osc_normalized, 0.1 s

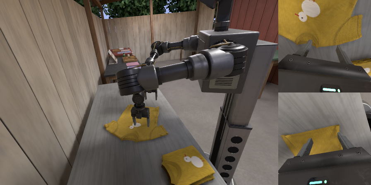R 471 -167 102, 0 0 -100, -100 -1 0, 83. L 468 177 101, -1 0 -100, -100 0 1, 81. Base. Camera 251 820 680, 28 -85 -45, -96 -27 -9

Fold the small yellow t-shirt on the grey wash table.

[-0.010, 0.024, -0.091, 0.000, 0.000, 0.000, -0.50, -0.008, -0.014, -0.090, 0.000, 0.000, 0.000, -0.48, 0.000, 0.000, 0.000]
